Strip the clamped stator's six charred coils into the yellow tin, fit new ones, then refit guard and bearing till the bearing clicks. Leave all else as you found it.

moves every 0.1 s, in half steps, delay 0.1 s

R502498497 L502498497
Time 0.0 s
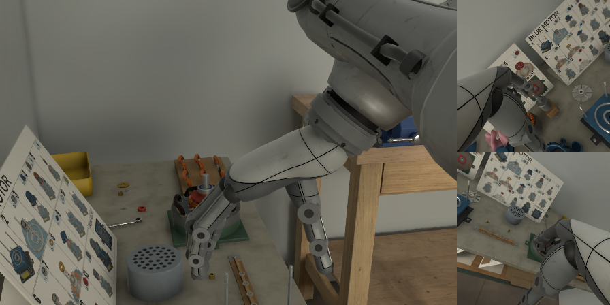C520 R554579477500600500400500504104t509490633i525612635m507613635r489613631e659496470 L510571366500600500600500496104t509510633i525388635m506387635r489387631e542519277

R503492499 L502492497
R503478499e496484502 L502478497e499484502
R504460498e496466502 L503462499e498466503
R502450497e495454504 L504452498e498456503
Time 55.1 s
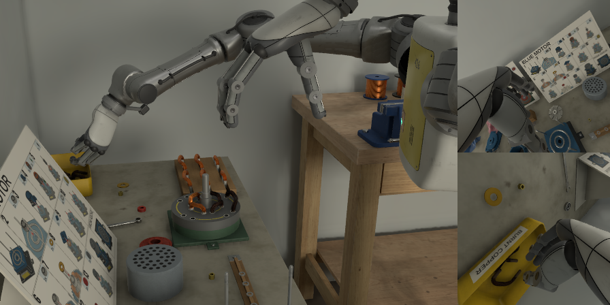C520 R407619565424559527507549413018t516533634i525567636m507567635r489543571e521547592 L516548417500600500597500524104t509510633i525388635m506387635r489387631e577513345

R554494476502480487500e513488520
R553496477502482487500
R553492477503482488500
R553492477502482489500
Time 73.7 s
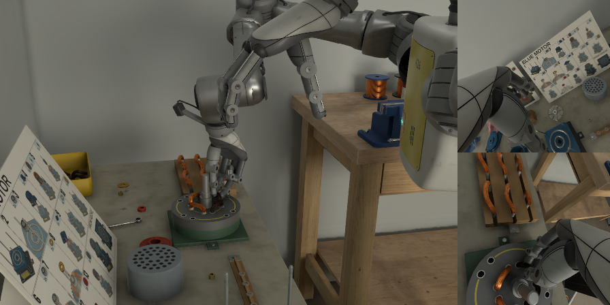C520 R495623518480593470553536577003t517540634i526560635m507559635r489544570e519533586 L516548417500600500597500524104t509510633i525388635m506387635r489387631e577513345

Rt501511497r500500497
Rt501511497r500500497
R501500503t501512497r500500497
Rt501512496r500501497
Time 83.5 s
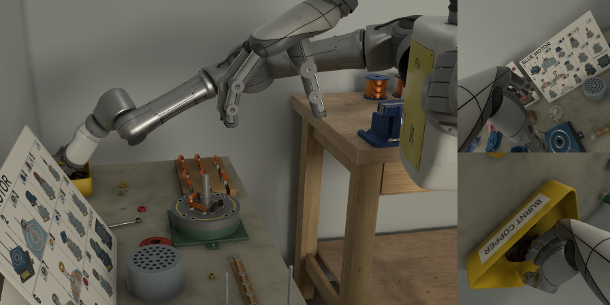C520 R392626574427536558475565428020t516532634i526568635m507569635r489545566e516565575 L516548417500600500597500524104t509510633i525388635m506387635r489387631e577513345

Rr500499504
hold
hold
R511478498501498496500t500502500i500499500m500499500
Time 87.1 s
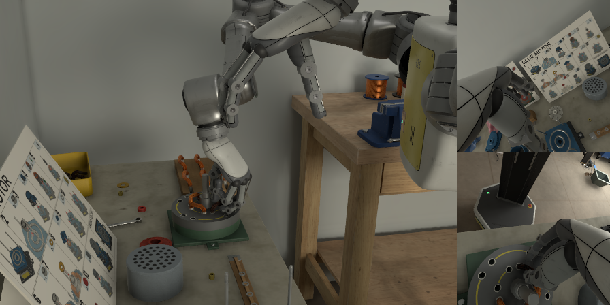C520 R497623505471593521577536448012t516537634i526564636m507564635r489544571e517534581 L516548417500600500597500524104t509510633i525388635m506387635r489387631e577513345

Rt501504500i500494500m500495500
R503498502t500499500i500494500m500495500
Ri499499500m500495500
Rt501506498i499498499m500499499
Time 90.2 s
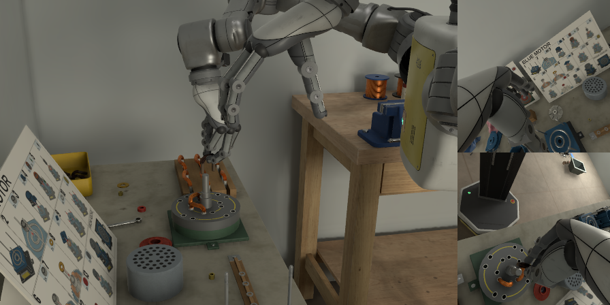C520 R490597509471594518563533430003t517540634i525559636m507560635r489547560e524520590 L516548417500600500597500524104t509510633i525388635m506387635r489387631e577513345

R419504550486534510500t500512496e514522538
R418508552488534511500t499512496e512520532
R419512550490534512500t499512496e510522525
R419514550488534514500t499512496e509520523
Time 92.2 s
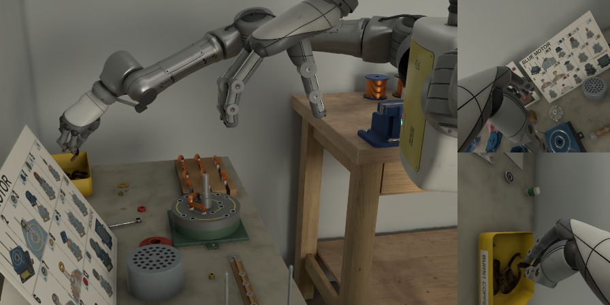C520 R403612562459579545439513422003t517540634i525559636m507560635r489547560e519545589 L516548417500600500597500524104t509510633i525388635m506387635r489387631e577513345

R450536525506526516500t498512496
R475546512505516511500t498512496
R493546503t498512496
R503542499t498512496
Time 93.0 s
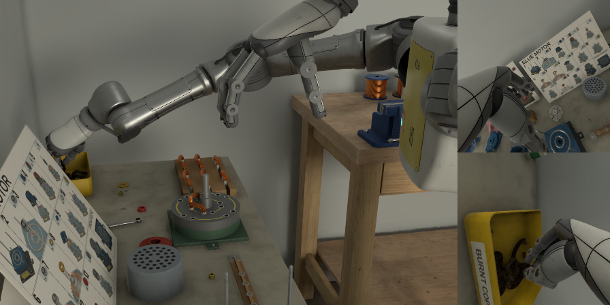C520 R394626567461574555426511433005t517538634i526560636m507560635r489547560e515563572 L516548417500600500597500524104t509510633i525388635m506387635r489387631e577513345

Rt500500499i500502500m500501500
Rt500499500m500501500
Rt499495500i500505500m500505500
Rt499494500i500508499m500507500r500498505
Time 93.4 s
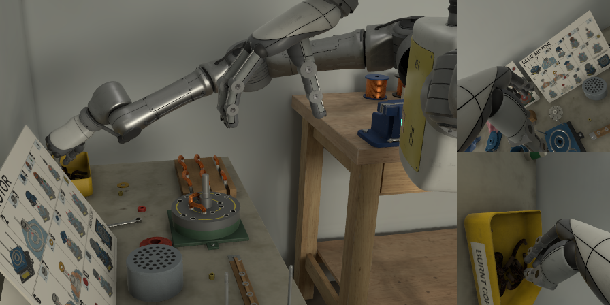C520 R394626567461574555426511433008t516538634i526562636m507562635r489547560e515563572 L516548417500600500597500524104t509510633i525388635m506387635r489387631e577513345

Rt499496500
Ri500504500m500503500r500499506
Rr500499506
R509496501
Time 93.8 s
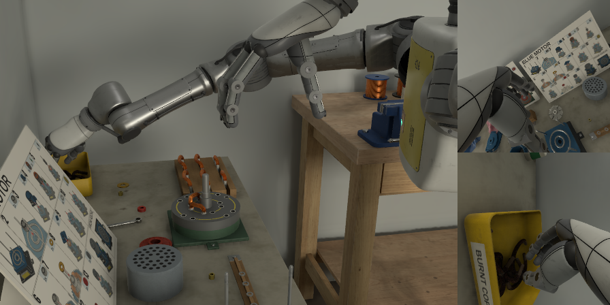C520 R394626567461574555426511433020t516533634i526569635m507568635r489545566e515563572 L516548417500600500597500524104t509510633i525388635m506387635r489387631e577513345

Rr500499504
Rr500499502
hold
hold
R511478502499504497500t500501500i500498500e500480500
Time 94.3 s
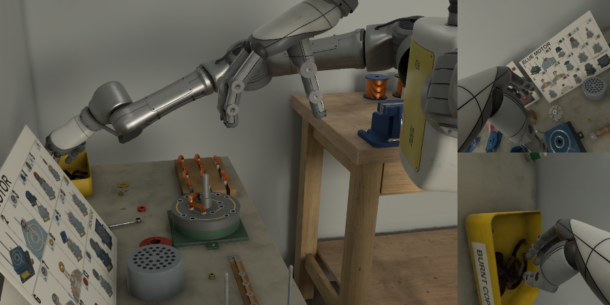C520 R394626567461574555426511433020t516533634i526569636m507568635r489543571e515562573 L516548417500600500597500524104t509510633i525388635m506387635r489387631e577513345

R523462505497508493500t500506499i499496499m500498499r500500499e500462519
R555464515492514487500t500501500i500498500m500499500r499500500e514450562
R591484522488520482500t500502500i500498500m500499500r500500499e528454592
R608490528486522481500t500505498i500497499m500497499r500500498e533460599
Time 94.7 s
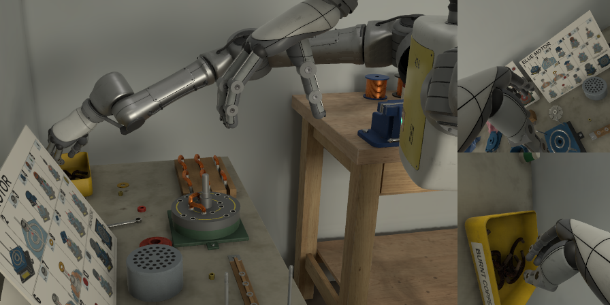C520 R399621567467577555423512437015t516536634i525566635m507567635r489543571e516556580 L515548417500600500597500524104t509510633i525388635m506387635r489387631e577513345

R612496530486522481500t500499500i500501500m500499500r501500500e540464589
R611498528485522478500r500500501 Le490500501
R611498528484524477500i500502501m500501501
R611500528483524479500
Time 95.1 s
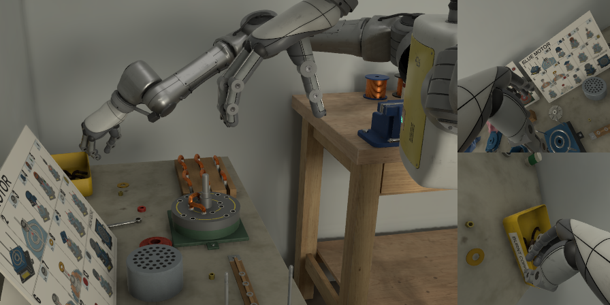C520 R422620573485585551416516448014t516536634i526566635m507566635r490543571e525547600 L516547417500600500597500524104t509510633i525388635m506387635r489387631e577512345

R610498529484524480500e550476566
R612500530482522481500e550472559
R612498530482522481500e554476560 Le493498503
R612498530482524481500e560482558
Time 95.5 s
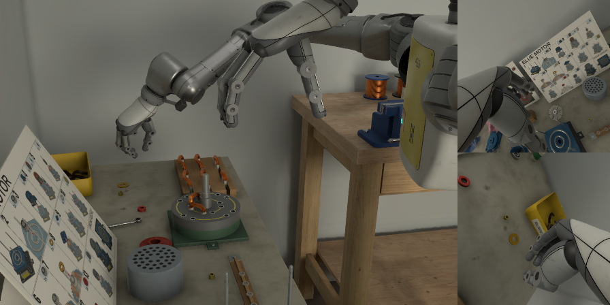C520 R445620577503591541411521460016t516534634i526567636m507566635r489543571e537542615 L516548417500600500597500524104t509510633i525388635m506387635r489387631e576513345

R612498530480524482500e562482555
R612502530480524482500
R612498530479522484500
R612500530481522485500
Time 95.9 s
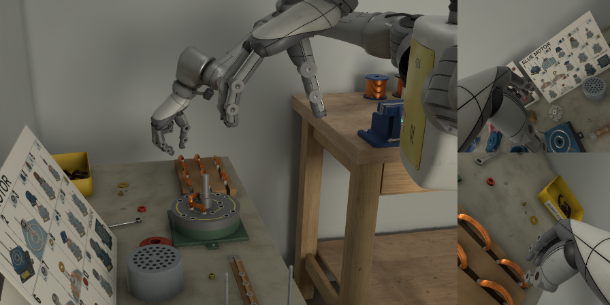C520 R469620583519595526408526471016t516534634i526567636m507566635r489543571e551538628 L516547417500600500597500524104t509510633i525388635m506387635r489387631e576513345

R606502529481520485500
R579508521484518487500
R547514512487514491500
R521512504492508495500
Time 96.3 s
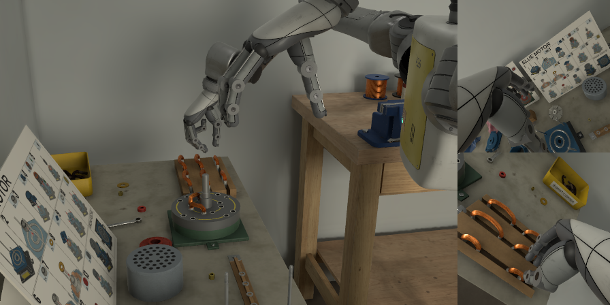C520 R490620587529595511407531481016t516534634i525567636m507566635r489543571e567536637 L516547417500600500597500524104t509510633i525388635m506387635r489387631e576513345

hold
hold
hold
hold
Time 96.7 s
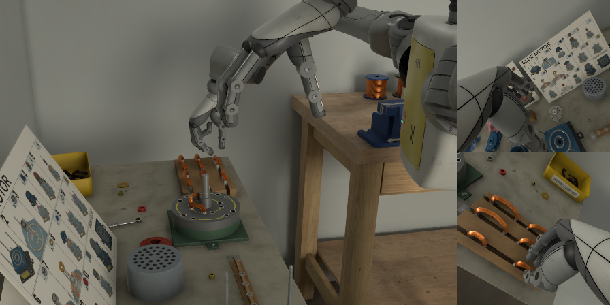C520 R492622587532595506407532483016t516534634i526567636m507566635r489543571e569536638 L515548417500600500597500524104t509510633i525388635m506387635r489387631e576513345

hold
hold
R500500500
hold
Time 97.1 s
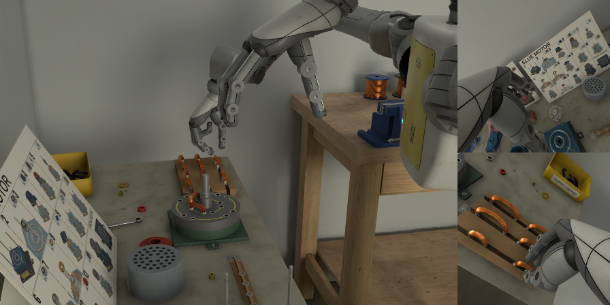C520 R492622587532595506407533483016t516534634i526567636m507566635r489543571e569536638 L516548417500600500597500524104t509510633i525388635m506387635r489387631e576513345

hold
hold
R497512501
R494526501500498500500
R497532501e486510493
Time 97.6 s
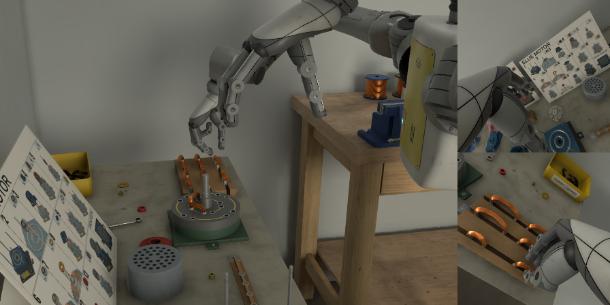C520 R492623588532595506407532483016t516534634i526567636m507566635r489543571e568537637 L516547417500600500597500524104t509510633i525388635m506387635r489387631e576513345

R502526501t500501500i500497499m500498500e491510496 Le493500503
R503514499t501504500i500494499m500495500
R503504499i500495500
Rt501504500i500496500m500495500
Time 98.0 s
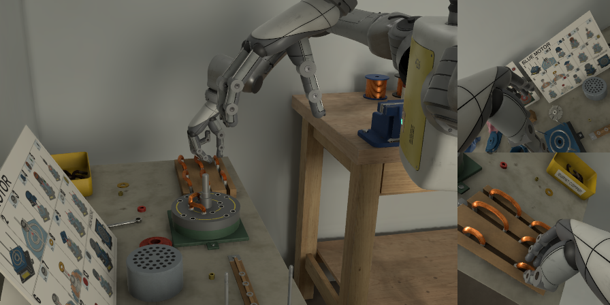C520 R491628588532595507407533482012t516536634i526564635m507564635r489543571e567539637 L515547417500600500597500524104t509510633i525388635m506387635r489387631e576513345

Rt500503500i500496500m500495500
Rt500501500i500495500m500495500
Ri500499500m500499500
Rt501507498i499499499m500499498r500500499
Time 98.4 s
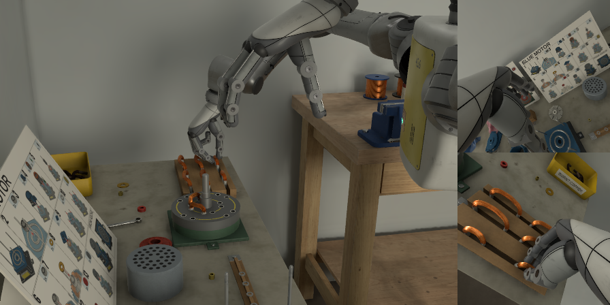C520 R491629588532595507407533482005t516537635i526559636m507559636r489543571e567540637 L516548417500600500597500524104t509510633i525388635m506387635r489387631e576513345

R502496501t501513496i499498498m500497497r500500497
R502488501t501514496i499495498m500495497
R503476499t501511496i499494498r500500497
R501466498t501511497m499494498r500500497
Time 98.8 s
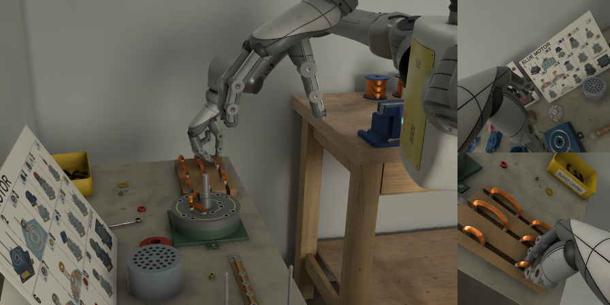C520 R491628588532595507407533482004t517540634i526560635m507560635r489543569e567539637 L516548417500600500597500524104t509510633i525388635m506387635r489387631e576513345

R500460500t501511496r500500497
R502462501t501511496m499494497r500500497
R503470499t501511496r500501497
R503482499t501511497r500501497
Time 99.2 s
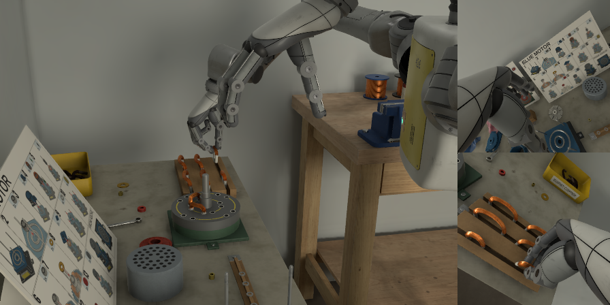C520 R491621588532595507407532482003t517540634i526560635m506559635r489544565e569536637 L516548417500600500597500524104t509510633i525388635m506387635r489387631e576513345

Rt501511497m500495498r500501497
Rt501512496r500501498
Rt501512496
R503496499t501512496r500502499
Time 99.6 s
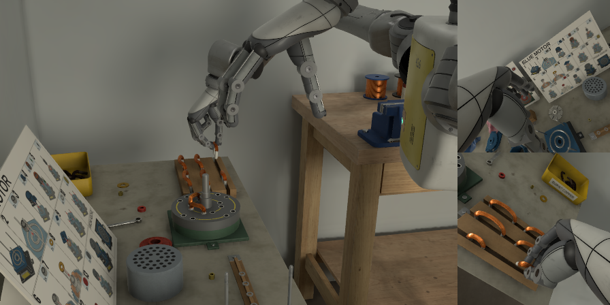C520 R491619588532595507407533482003t517540634i526559635m507559635r489545561e569535637 L516548417500600500597500524104t509510633i525388635m506387635r489387631e576513345

R503486499500494500500t501511496
R501476498500484500500t501511496
R502476494500474500500t501511496
R502482489500466500500t501511497
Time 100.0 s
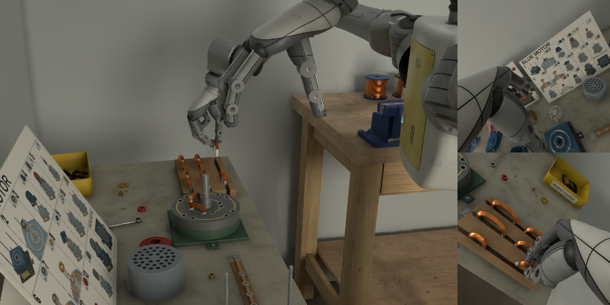C520 R491617588532595508408533477003t517540634i526559635m507559635r489547560e569533637 L516548417500600500597500524104t509510633i525388635m506387635r489387631e576513345

R503486485498462499500t501511497
R503488481499460497500t501512496e484492492
R505490474501462498500t501512496e481492490
R507492471500462500500t501512496e479496488
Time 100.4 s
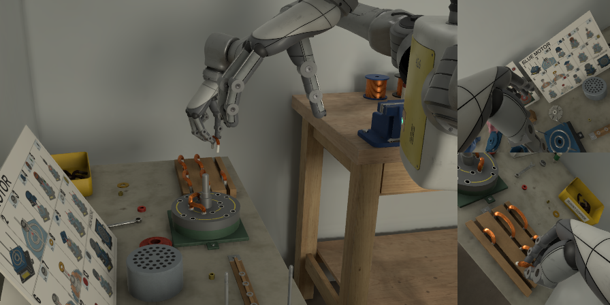C520 R491614585529594516418533454003t517540634i526559635m507559635r489547560e568532636 L516547417500600500597500524104t509510633i525388635m506387635r489387631e576513345

R505494470500462500500t500511496e479498488
R504494472500460500500t500511496
R506494473501460498500t500511496
R506494473501462498500t500512496
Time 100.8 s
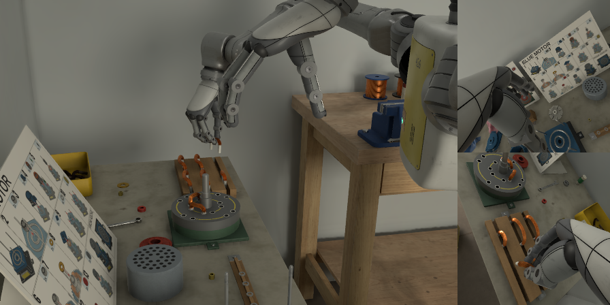C520 R492613579523594524434533433003t517540634i526559635m507559635r489547560e564531634 L516548417500600500597500524104t509510633i525388635m506387635r489387631e576513345

R505494474498462499500t500512496
R505494474498462499500t500512496
R508494474500462500500t500511496
R508494474501462498500t500511496
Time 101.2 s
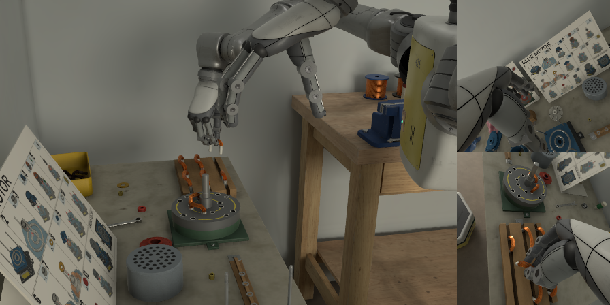C520 R492612574516594530456534417003t517540634i526559635m507559635r489547560e560531632 L516548417500600500597500524104t509510633i525388635m506387635r489387631e576513345

R505494474501462498500t500511496
R505496474500462500500t500512497e475500484
R507496476500462500500t500512497e477500485
R508494474501460498500t500512496e475502484
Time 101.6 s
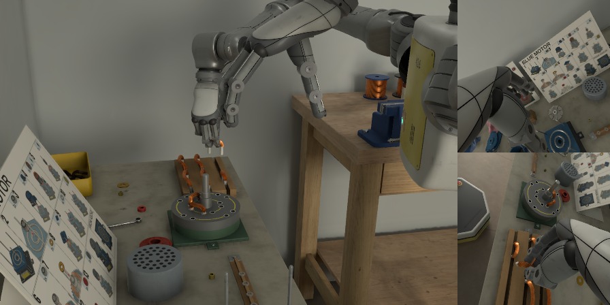C520 R493611569507594534481534408003t517540634i526559635m507559635r489547560e556531630 L516548417500600500597500524104t509510633i525388635m506387635r489387631e576513345

R507494476501460498500t500512496e473500480
R507496476500462500500t500512496
R507494476500462500500t500511496
R507494476500462500500t500511496
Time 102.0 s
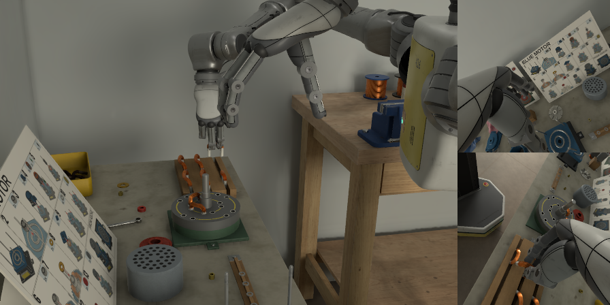C520 R493610563498594535508535407003t517540634i526559635m507559635r489547560e551531626 L516548417500600500597500524104t509510633i525388635m506387635r489387631e576513345

R507494476500462500500t500511496
R505496477501462498500t500512496
R505496477501462498500t500512496
R505494477502462501500t500512496
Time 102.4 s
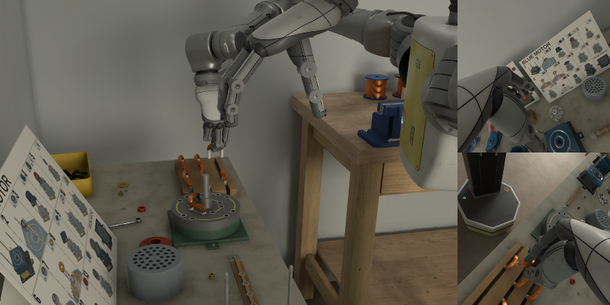C520 R494609558488594533534535413003t517540634i526559635m507559635r489547560e546532623 L516548417500600500597500524104t509510633i525388635m506387635r489387631e576513345

R507494476502460501500t500511496
R507494476500462500500t500511496e477498477
R505496477500462500500t500511496e478496479
R507494478500462500500t500512496m500495498
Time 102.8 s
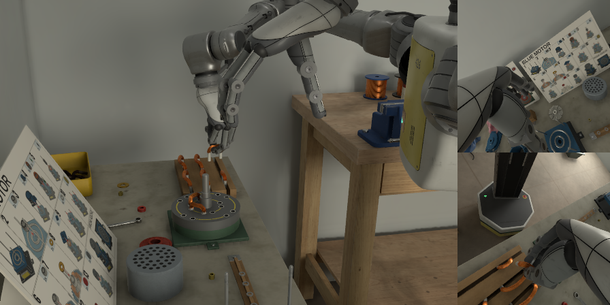C520 R494608553479593529557536426003t517540634i526559635m507559635r489547560e542532619 L516548417500600500597500524104t509510633i525388635m506387635r489387631e576513345

R507494478500462500500t500512496
R507494478502462501500t500511496
R505496477502462501500t500511497m499495498
R505496477500462500500t500511497
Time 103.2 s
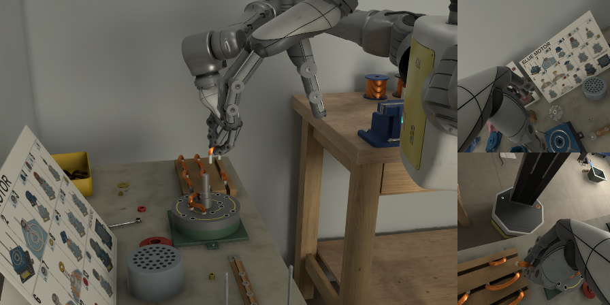C520 R494608548471593522575536445003t517540634i526559635m507559635r489547560e538532615 L516548417500600500597500524104t509510633i525388635m506387635r489387631e576513345

R505494477500462500500t500511497
R504494479502460501500t500512496
R504494479502460501500t500512496e480498475
R504496479500462500500t500512496e482496476
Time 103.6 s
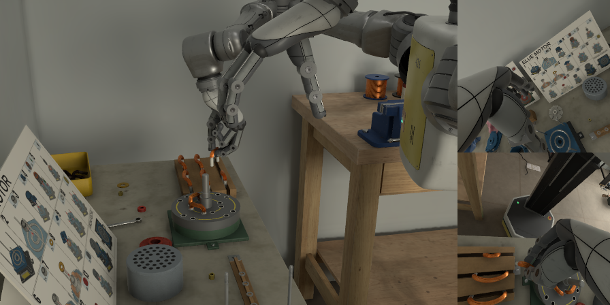C520 R495607542466593513588537469003t517540634i526559635m507559635r489547560e534533611 L516548417500600500597500524104t509510633i525388635m506387635r489387631e576513345

R506496480500462500500t500511496
R507496478500462500500t500511496
R504494479502462501500t500511496
R504494479502460501500t500511496
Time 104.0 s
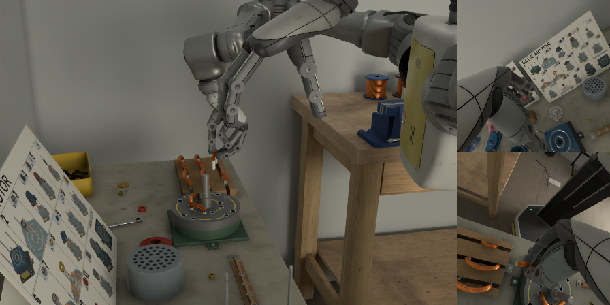C520 R495606537464593503593537494003t517540634i526559635m507559635r489547560e531533607 L516548417500600500597500524104t509510633i525388635m506387635r489387631e576513345

R504494479500460500500t500511496
R504494479499462502500t500511497
R504494479499462502500t500511497
R504496479499462502500t500511497e487498477
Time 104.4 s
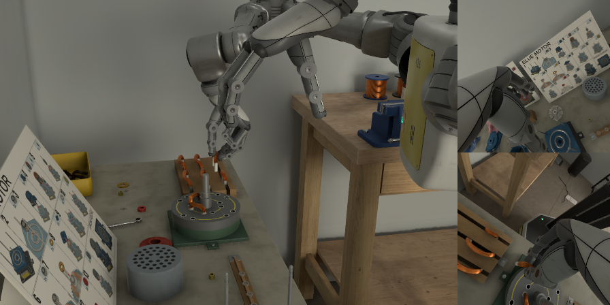C520 R495605532464593493590537521003t517540634i526559635m507559635r489547560e528533602 L516548417500600500597500524104t509510633i525388635m506387635r489387631e576513345

R503496478502462501500t500512496e487494477
R502494479502462501500t500512496
R503496481499462502500t500512496
R504498483499460502500t500511496
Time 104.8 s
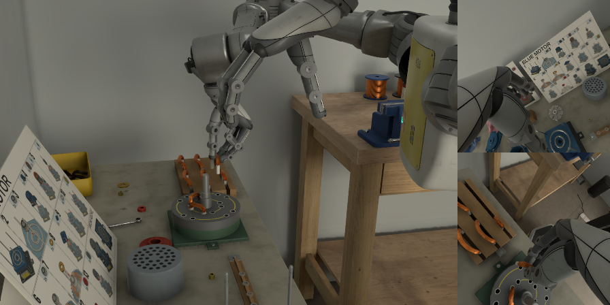C520 R495604527466593483581537545003t517540634i526559635m507559635r489547560e525532598 L516548417500600500597500524104t509510633i525388635m506387635r489387631e576513345

R503502485499460502500t500511496
R503504485500462500500t500511496
R502508489500462500500t500511496
R503512492499464502500t500511496
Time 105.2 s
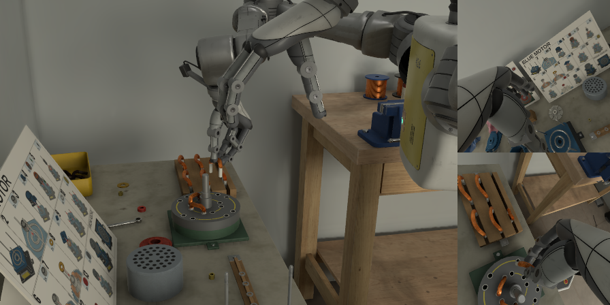C520 R496605522472592474564538566003t517540634i526559635m507559635r489547560e524533596 L516548417500600500597500524104t509510633i525388635m506387635r489387631e576513345

R502528494499472502500t499511496
R502542497499482502500t499511497
R503546499t499511497
R504540501t499511497
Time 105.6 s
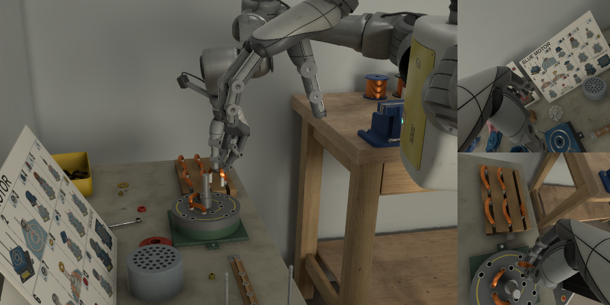C520 R496611521478592468549539578003t517540634i526559635m507559635r489547560e523538595 L516548417500600500597500524104t509510633i525388635m506387635r489387631e576513345

R503522502t499512496
Rt499512496
Rt499512496
Rt499511496
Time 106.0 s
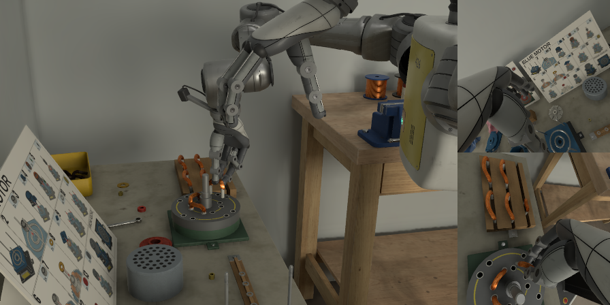C520 R496616520478592468548539578003t517540634i526559635m507559635r489547560e522542595 L516548417500600500597500524104t509510633i525388635m506387635r489387631e576513345

R502498501t499511496
Rt499511496
R501500498t499511496
R497502493t499511496e495496489
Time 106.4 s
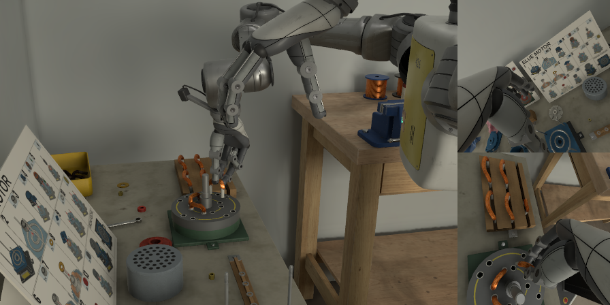C520 R496616520478592468548539578003t517540634i526559635m507559635r489547560e522542595 L516548417500600500597500524104t509510633i525388635m506387635r489387631e576513345

R496504492499502497500t499511496
R494504491t499511496
R494504494t499511497
R499506497t499511497
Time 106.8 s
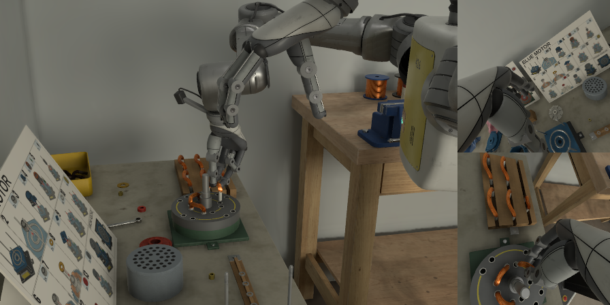C520 R494617518479592468550538578003t517540634i526559635m507559635r489547560e521541592 L516548417500600500597500524104t509510633i525388635m506387635r489387631e576513345

R502508501t499511496
R503510502t499512496
R503508502t499512496
Rt499511496
